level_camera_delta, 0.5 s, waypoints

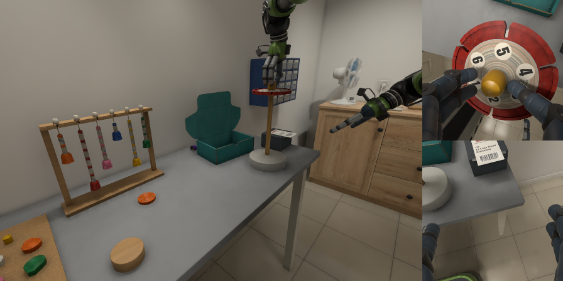R 500 228 730, -40 70 58, 83 0 56, 126, tips 0 -75 146, 12 74 147, -12 74 147. L 224 62 764, -19 96 -23, 63 30 72, 36, tips 0 27 146, 12 -26 147, -12 -26 147. Base. Camera 396, -1 35 94, 100 4 0

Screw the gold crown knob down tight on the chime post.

R500500500m500500500 L499500502501438500499t500500500i500500500m500501500 B500500500
